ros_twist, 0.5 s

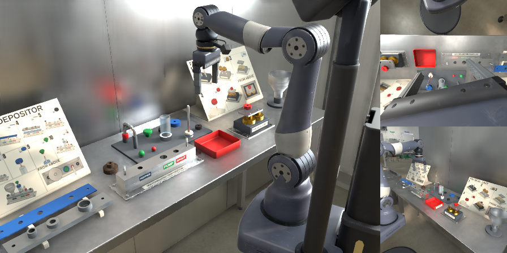R 390 -73 1229, 0 0 -100, 0 100 0, 110. Base. Camera -158 935 1647, 47 -76 -45, -86 -51 -2

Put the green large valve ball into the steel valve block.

twist: {linear: {x: 0.004, y: 0.004, z: -0.001}, angular: {x: 0.00, y: 0.00, z: 0.00}}
gripper: {position: 0.110}
cmd_vel: {linear: {x: 0.163, y: 0.200}, angular: {z: -0.450}}
